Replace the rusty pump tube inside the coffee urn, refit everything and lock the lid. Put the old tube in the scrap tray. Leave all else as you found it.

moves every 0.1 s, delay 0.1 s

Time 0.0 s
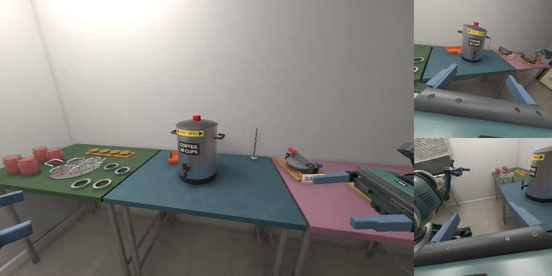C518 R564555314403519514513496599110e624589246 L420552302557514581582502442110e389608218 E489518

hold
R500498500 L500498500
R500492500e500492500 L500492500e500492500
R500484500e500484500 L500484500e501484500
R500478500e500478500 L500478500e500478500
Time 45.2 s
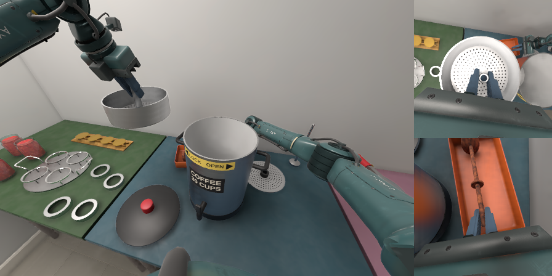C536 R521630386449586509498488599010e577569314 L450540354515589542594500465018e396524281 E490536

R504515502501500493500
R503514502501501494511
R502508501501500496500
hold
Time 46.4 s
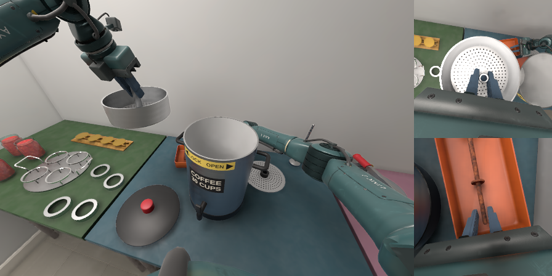C536 R522634387458590511497486599021e577568314 L450540354515589542594500465018e396524281 E490536

R509459501500506501503
R517459501500511502500
R524465500500516502500
R527468501500518502500
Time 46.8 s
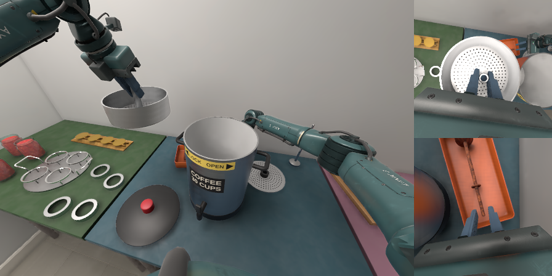C536 R526620387458589515507486599024e585562313 L450540354516589542594500465018e396524281 E490536

R527470501500518503504
R528470500500518503500
R528470500500518502500
R528470500500518502500
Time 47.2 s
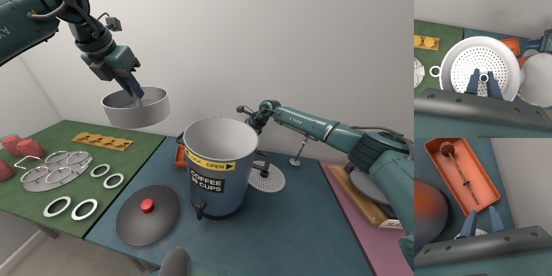C536 R539605387461588528536487592028e600555306 L450540354516589542594500465018e396524281 E490536

R528471500501518502504
R529471500501518502500
R528470500500518503500
R528471500500518503500
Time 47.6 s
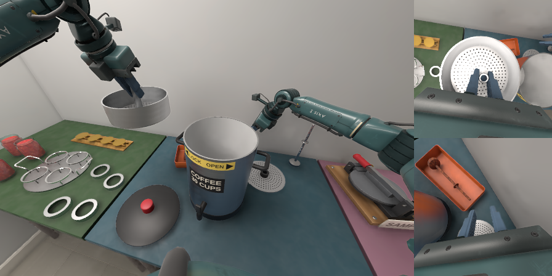C536 R550594387466586537557487581032e606551302 L450540354516589542594500465018e396524281 E490536

R529472499500518502504e513486489
R531474499500518502500
R531476499500517502500
R532479499500517502500
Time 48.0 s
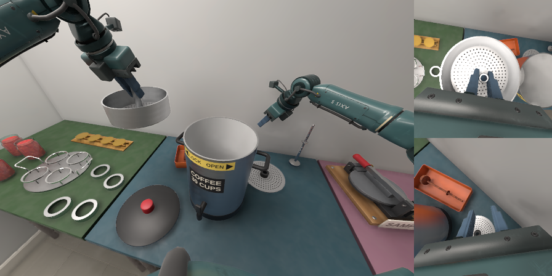C536 R563582387474585545577490563036e612546297 L450540354515589542594500465018e396524281 E490536

R534481499500518502503
R535485499500518502500
R536488498500518502500
R538491498501518503500
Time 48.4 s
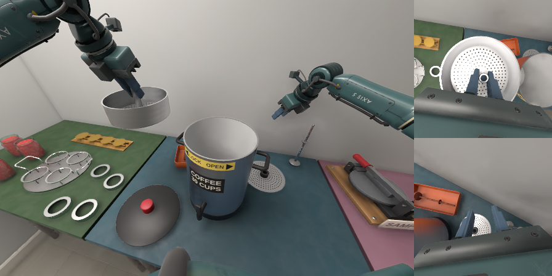C536 R579573387485584552592493538039e617543291 L450540354516589542594500465018e396524281 E490536

R539493498501518503500
R540496498500518502500
R541499497500518502500
R541502497500518502500
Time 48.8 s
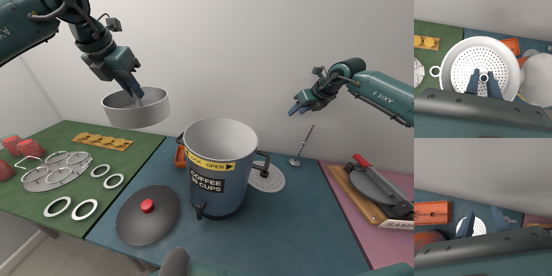C536 R593571386495584554599496515039e620543287 L450540354515589542594500465018e396524281 E490536

R539504497500516502500
R530504498500512501500
R519503499500508501500
R510501499500504500500
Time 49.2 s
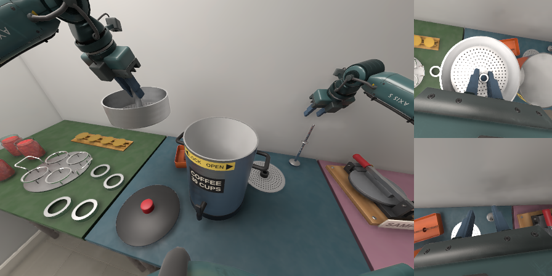C536 R609572385505584554600499492039e622543283 L450540354515589542594500465018e396524281 E490536

R505500499
R502500500500501500500
hold
R500500500500500500500
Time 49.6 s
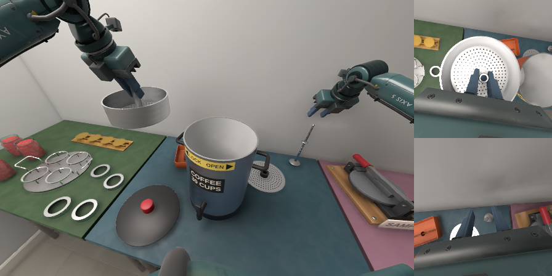C536 R612572384507584554599500488039e623544283 L450540354515589542594500465018e396524281 E490536

hold
R499501499
R499505496
R499510493
R499514494
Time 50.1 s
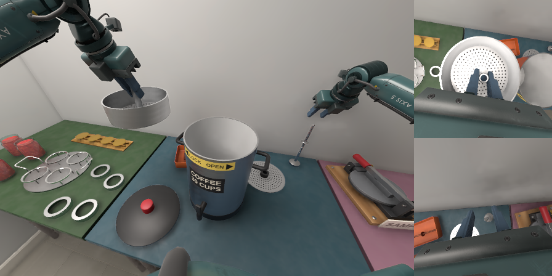C536 R612573384507584554599500488039e623544282 L450540354515589542594500465018e396524281 E490536

R499516497
R500517499
R500517500
R500517500
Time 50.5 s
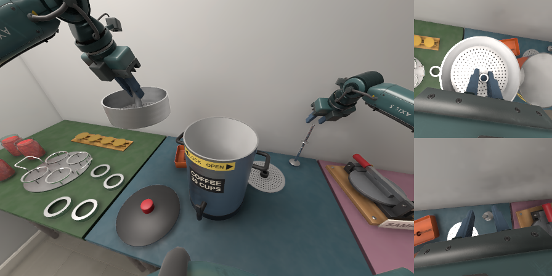C536 R612581382507584554599500488039e624546280 L450540354515589542594500465018e396524281 E490536

R500517500
R500516500
R500514500
R500508500
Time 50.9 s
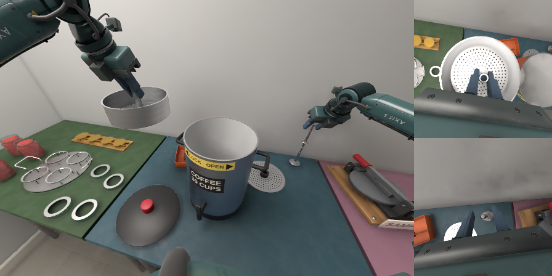C536 R612588382507584554599500488039e625547279 L450540354515589542594500465018e396524281 E490536

hold
R500500500
R500500500500500500461
hold
hold
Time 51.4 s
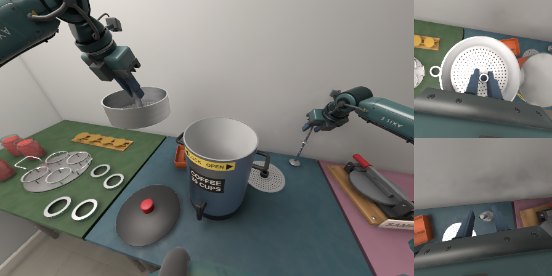C536 R612589382507584554599500488038e625547279 L450540354515589542594500465018e396524281 E490536

hold
hold
hold
hold
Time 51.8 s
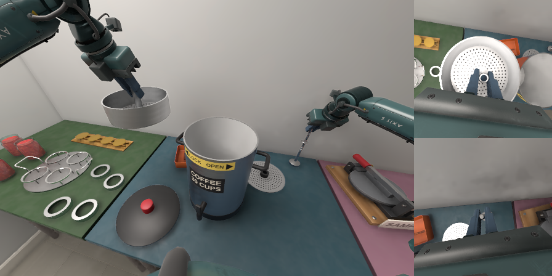C536 R612589382507584554599500488009e625547279 L450540354515589542594500465018e396524281 E490536

hold
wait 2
R500490500
R498479499
R492467496500499500500e500490500 Le500501500
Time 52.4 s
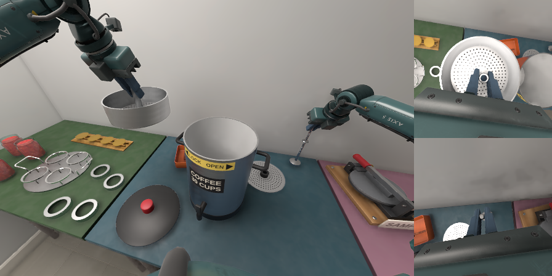C536 R611585382507584554599500488009e624546279 L450540354515589542594500465018e396524281 E490536

R484460493500497500500
R478454491501496500500
R474454489500495500500
R472454489500495500500
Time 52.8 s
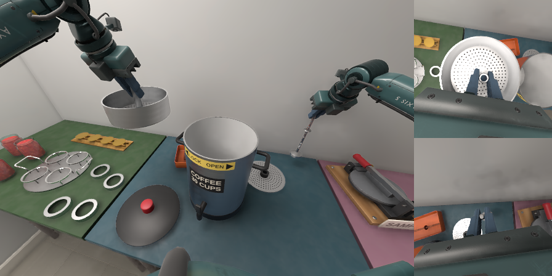C536 R603567378504584554600500493009e624542280 L450540354515589542594500465018e396525281 E490536

R471454489500495500500
R471453489500495500500
R472453488500496500500
R472454488501496501500
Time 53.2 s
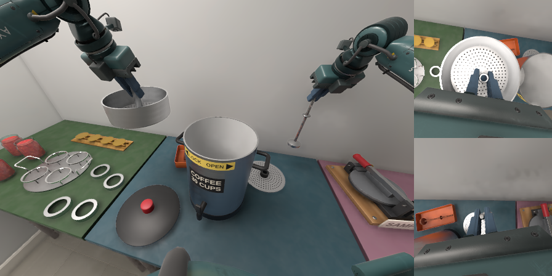C536 R591547373500584554600499500009e621537285 L450540354515589542594500465018e396524281 E490536

R472454489501495501500e488480513
R472454489500495500500
R472454488500495500500
R469456488500494500500
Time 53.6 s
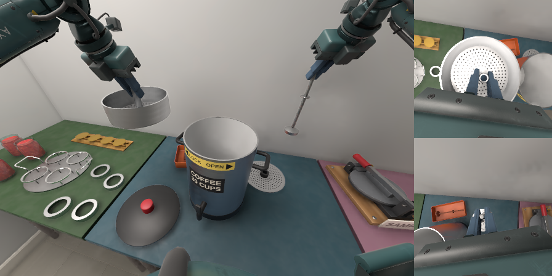C536 R579527368496584554600500508009e615528291 L450540354515589542594500465018e396524281 E490536

R467458487500493500500
R462463485500491500500
R458468483501489500500e483475505
R454475481501488500500e486476501
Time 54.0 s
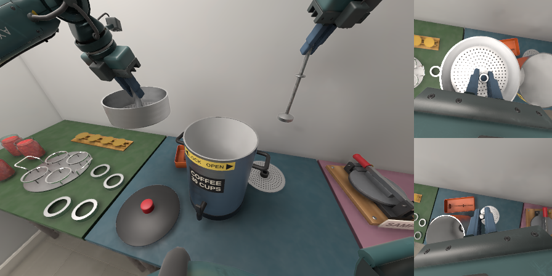C536 R563511362489584553598499521009e606518296 L450540354515589542594500465018e396524281 E490536

R452480479500486500500e486477500
R449488478500484500500e486483503
R448494478500484500500e485489506
R447498478500483501500e484493509
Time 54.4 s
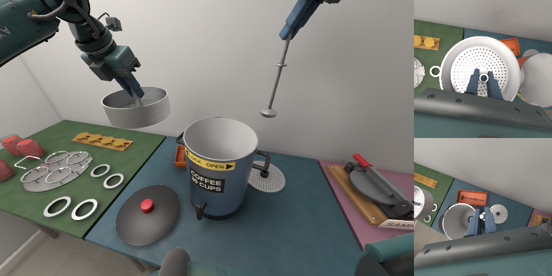C536 R541505353478584550591499541009e600511297 L450540354515589542594500465018e396525281 E490536

R447500478500483501500
R448502477500483500500
R449505478500483500500
R455518480500485500500
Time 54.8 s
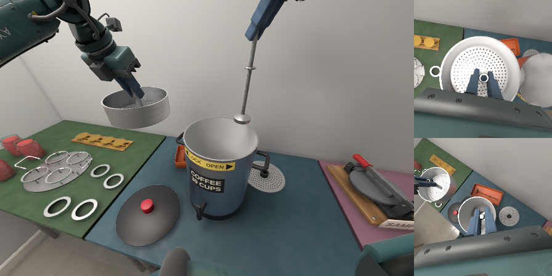C536 R522506344467584544580500560009e594509300 L450540354515589542594500465018e396525281 E490536

R464532484500488500500
R479544491500493500500
R492551496500497500500
R499554499
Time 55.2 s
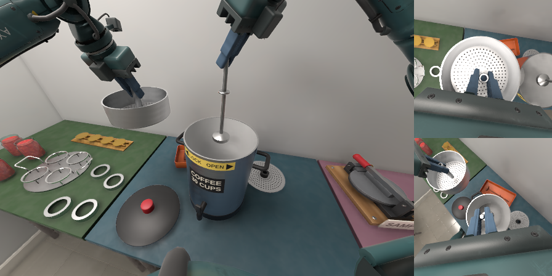C536 R509521338461584539570499571009e591514305 L450540354516589542594500465018e396525281 E490536

R501554500
R501554500
R501554500
R500553500
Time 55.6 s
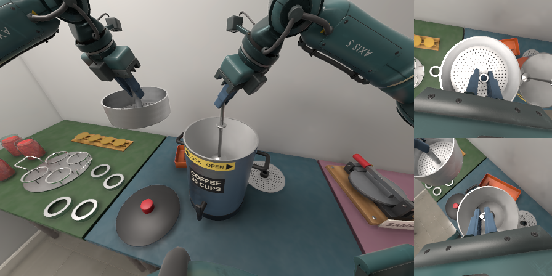C536 R509544338461584539570499571009e598525305 L450540354516589542594500465018e396525281 E490536

R500549500
R501539500
R501526500
R500513500
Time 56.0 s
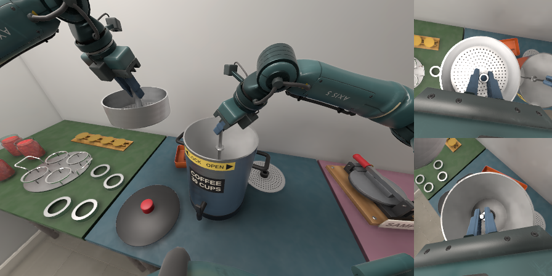C536 R509563338461584538570500571009e602535305 L450540354515589542594500465018e396525281 E490536

hold
hold
hold
R500507499
R500515499
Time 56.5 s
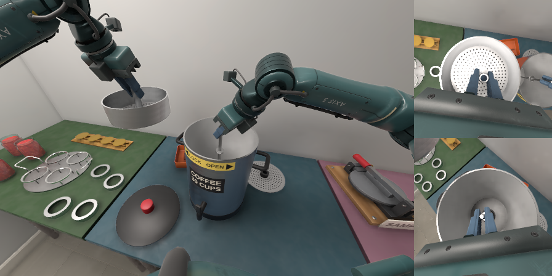C536 R509565338461584538570500571009e602537305 L450540354515589542594500465018e396525281 E490536

R500518500
R500516500
R500514500
R500512499
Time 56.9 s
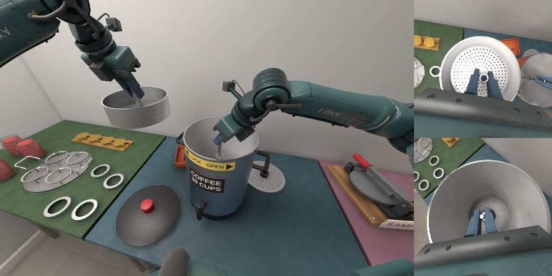C536 R509573338461584538570500571009e603541305 L450540354515589542594500465018e396525281 E490536

R500511500
R500510500
hold
hold
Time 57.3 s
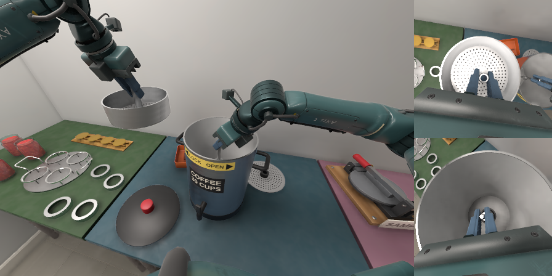C536 R508576338461584539570500571009e603542305 L450540354515589542594500465018e396525281 E490536

hold
R500505500499500500531
hold
hold
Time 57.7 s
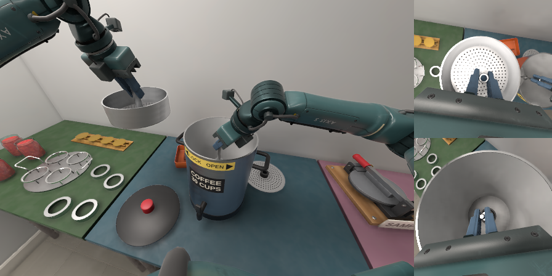C536 R509577338461584538570500571014e603542305 L450540354515589542594500465018e396525281 E490536

hold
hold
hold
R500498500
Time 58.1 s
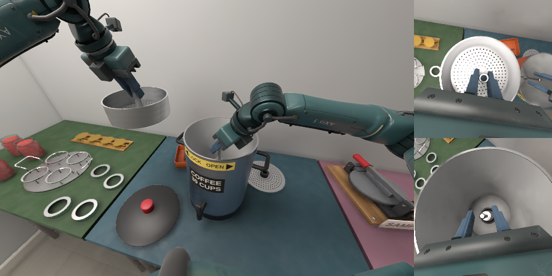C536 R508578338461584538570500571040e603543305 L450540354515589542594500465018e396525281 E490536

R500490500
R500480500
R500466500e497483501
R503456501500501500503e496477500
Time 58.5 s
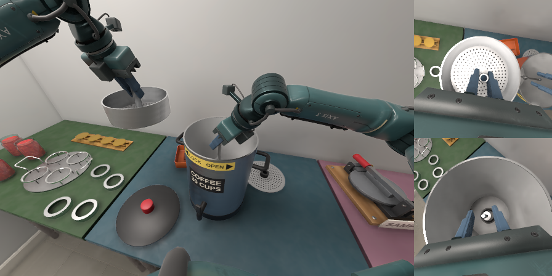C536 R508572338461584538570500571040e603541305 L450540354515589542594500465018e396525281 E490536

R514455505499504499500
R528463511498507499504
R541479517497510498500
R549493520497513498504
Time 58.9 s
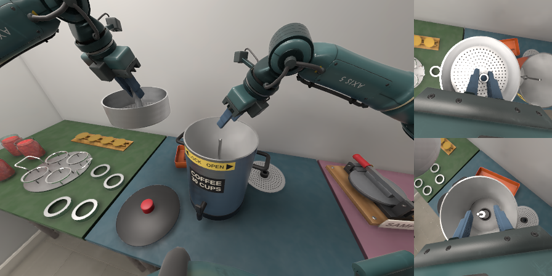C536 R517555341465585539575501566047e604533303 L450540354516589542594500465018e396525281 E490536

R553500521497514498500
R554501521497514498504 L501500499
R553504521496514498500 L508500498500501500500
R551508521496514497504 L516501496500503500500
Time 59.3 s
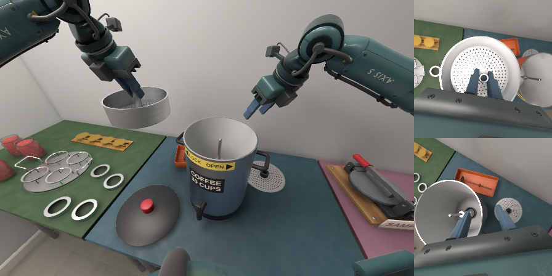C536 R539554350475588541587501550055e612535295 L451540353516589542594500465018e396525281 E490536

R549516519497514497500e513505485 L529502493500506500500
R546525518497513498500e513505484 L539503491500507500500
R539535515498510498500e512509485 L545503489500508500500
R530543512498508498503e510513488 L548503489500509500500
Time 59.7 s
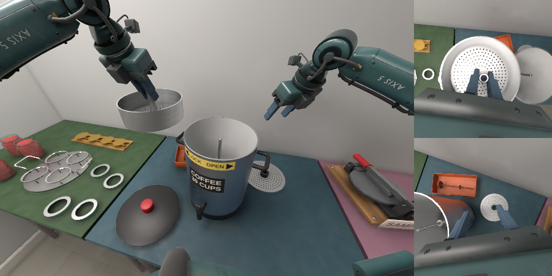C536 R561564359487591540595500531059e619538287 L466541350519589540590500456018e402524285 E490536

R519550507499505499500 L548503488500510500500
R511553504500503500500 L548503488500510500500
R505554502 L546504488500509500500
R501554501 L542503490500508500500
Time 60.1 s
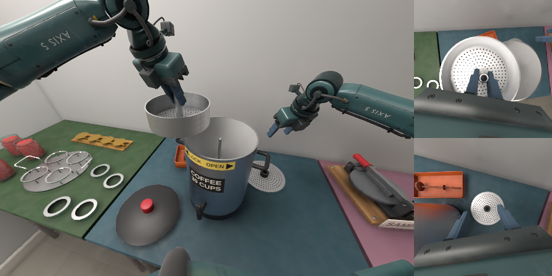C536 R567586362489591540597500526062e622544284 L487542345525590537583501444018e412523291 E490536

R500554500 L531502493500506500500
R500554499 L520501495500504499500
R500553500 L510501497500502499500
R499550500 L505500499
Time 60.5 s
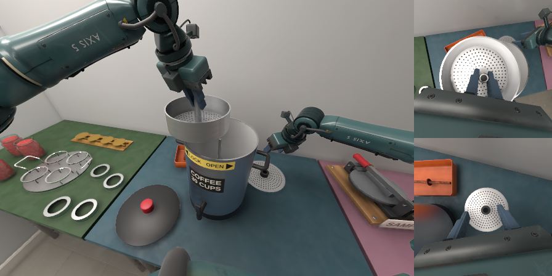C536 R567610362489591540597500525062e622550284 L496543342527589535579500438018e418522293 E490536

R500539500e496507505 L502500500
R501526500
R500512500
hold
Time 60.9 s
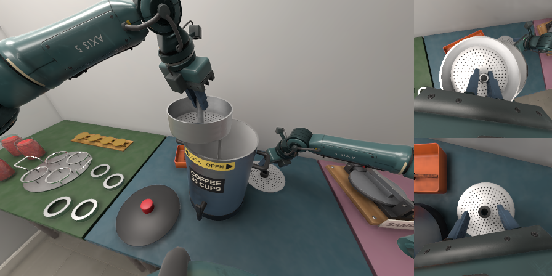C536 R567622361489591540597500526062e621552285 L497543342528589535579500438018e419523293 E490536

hold
hold
L509500497
L518500494
L527500492
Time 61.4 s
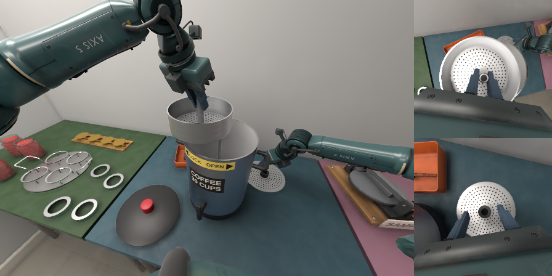C536 R567622361489591540597500526062e621552285 L500544341528589535579500438018e421522294 E490536

L530501492
L525506493
L517511495
L508515498500501500500
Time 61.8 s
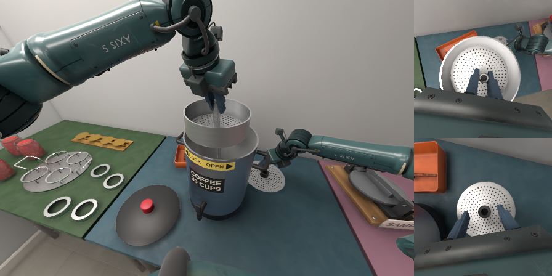C536 R567622361489591540597500525062e621552285 L510545338527589535579500438018e428521295 E490536

L503516499
L500514500
L499511500
L499510499
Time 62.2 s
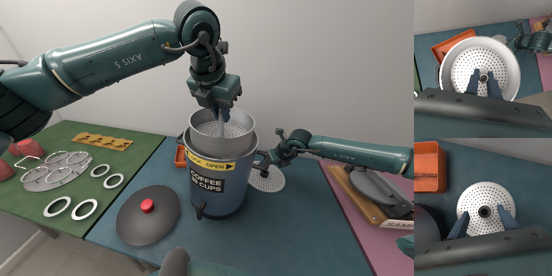C536 R567622361489591540597500526062e621552285 L512551338528589535578500438018e428524296 E490536

L500509499
L500505500
hold
hold
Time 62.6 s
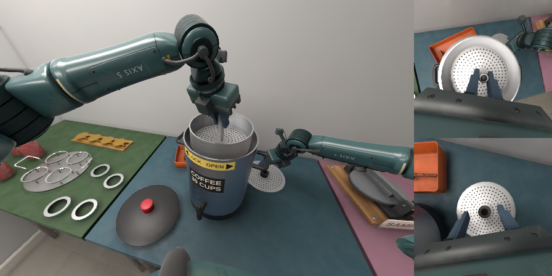C536 R567622361489591540597500526062e621552285 L512555338528589535578500438018e427526296 E490536

R499506499 L500507500
R499512499 L500514500
R499517499 L500520500
R500519500 L500522500
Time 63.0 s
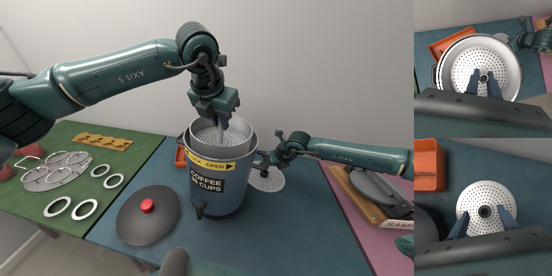C536 R567626361489591540597500525062e620554286 L512559338528589535578500438018e426528297 E490536

R500519499 L499524500
R500517500 L499524499
R500515500 L500521500
R500512500 L500519500
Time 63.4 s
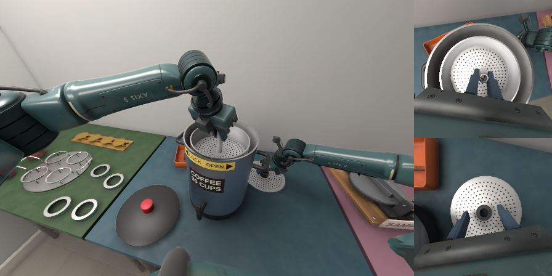C536 R567632361489591540597500525062e619556287 L511568338528589535578500438018e425532297 E490536

R500507500 L500515500
L500511499e499501500
hold
L500501500
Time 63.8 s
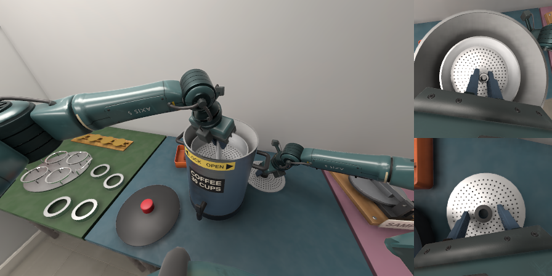C536 R567636361489591540597500525062e619557287 L512575338528589535578500438018e424535298 E490536

hold
R500500500500500499460 L500500500500500500527
R500500500500500499460
R500500500500500500460
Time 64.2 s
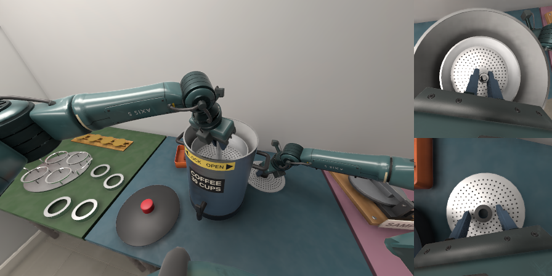C536 R567636361490591540597499525048e618557287 L512575338528589535578500438028e425535298 E490536

R500500500500500500460
R500500500500500500461
hold
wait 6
R500492500 L500491500
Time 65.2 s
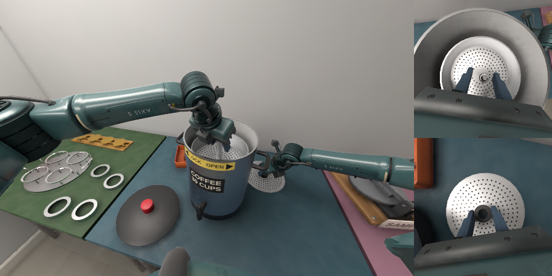C536 R566636361490591540597500525036e618557287 L512575338528589535578500438045e425535298 E490536

R500481500 L500480500
R500467501 L500465500
R500457500 L498456500500499500503
R500450500 L487455496500498500500
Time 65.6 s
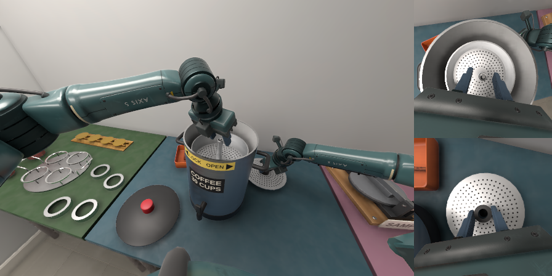C536 R567626361490591540597499525036e620554285 L511564338528589535578500438045e426529297 E490536

R500448500 L473462492500497501505
R499447500 L459477488499495501500
R500447500e502484499 L451492485499494500504
R500447500 L447500484499493500500
